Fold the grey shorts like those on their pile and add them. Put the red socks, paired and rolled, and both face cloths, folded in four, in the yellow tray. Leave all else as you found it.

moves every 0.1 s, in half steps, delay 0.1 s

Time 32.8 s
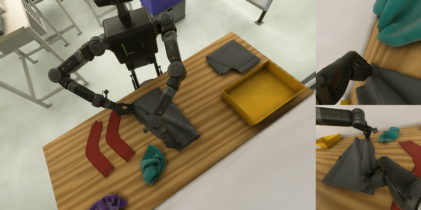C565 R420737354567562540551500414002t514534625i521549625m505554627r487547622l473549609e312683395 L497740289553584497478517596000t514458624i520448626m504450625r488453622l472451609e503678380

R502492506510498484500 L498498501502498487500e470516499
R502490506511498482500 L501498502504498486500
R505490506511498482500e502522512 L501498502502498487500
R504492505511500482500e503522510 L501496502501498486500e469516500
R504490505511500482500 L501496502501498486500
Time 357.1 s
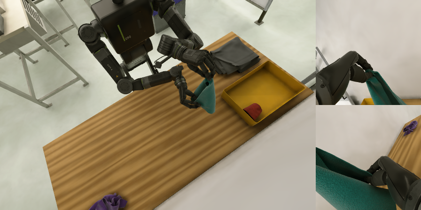C565 R529684330584511446446500416000t512538625i520552626m505551626r488547622l472549609e427687369 L534632337560564453449577539000t511463625i521449626m505447626r487453622l472451610e528670420

hold
hold
hold
hold
hold
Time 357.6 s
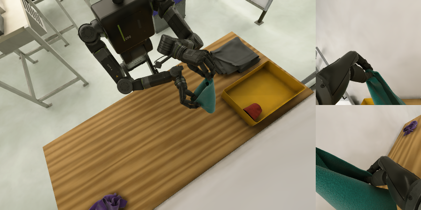C565 R529684330584511446446500416000t512538625i520552626m505551626r488547622l472549609e427687369 L534632337560564453449577539000t511463625i521449626m505447626r487453622l472451610e528670420

hold
hold
hold
hold
hold
hold
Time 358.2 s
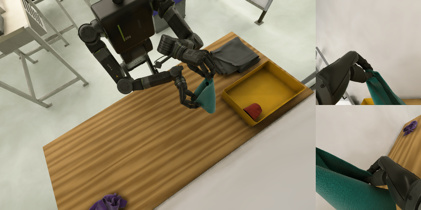C565 R529684330584511446446500416000t512538625i520552626m505551626r488547622l472549609e427687369 L534632337560564453449577539000t511463625i521449626m505447626r487453622l472451610e528670420

hold
R492498499494488500500 L494498505
R486498499490478501500 L491498505500502500500
R480498498488472502500 L488498505500504500500
R482496500488472502500 L490496506500506500500e511496507
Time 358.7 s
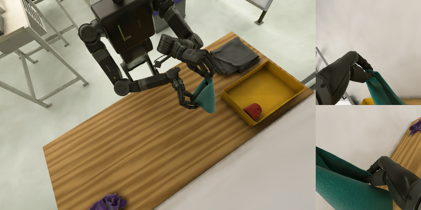C565 R527683330590509457458495410000t512538626i519552626m505551626r488547622l472549609e419687365 L533632338560564452450577540000t511463625i521449626m505447626r487453622l472451610e528670421

R483498499487472503500 L492496509500506500500e509498508
R485498497486472502500 L495498510500504500500
R482498497487472500500 L494498508500504500500
R480498498488472502500 L494500508500504500500
R482496497488472502500 L495498510500504500500
